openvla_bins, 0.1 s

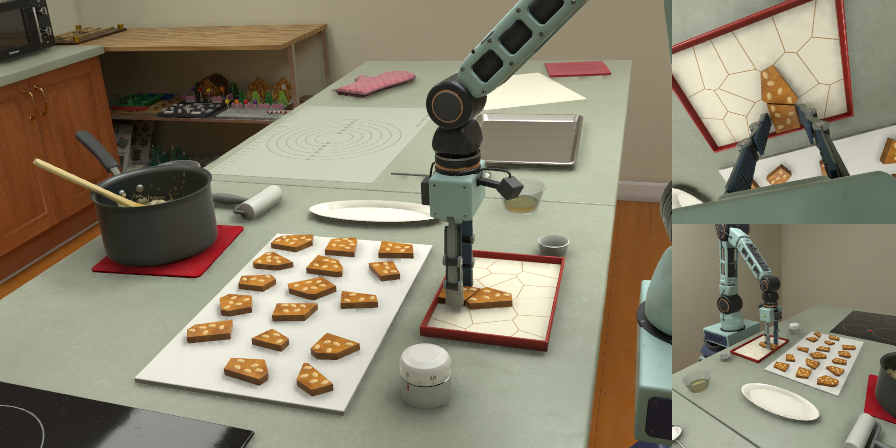R 186 89 1130, 8 92 39, -38 39 -84, 50. Base. Camera 574, -8 -92 -39

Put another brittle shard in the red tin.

128 126 127 128 128 128 105 128 128 128
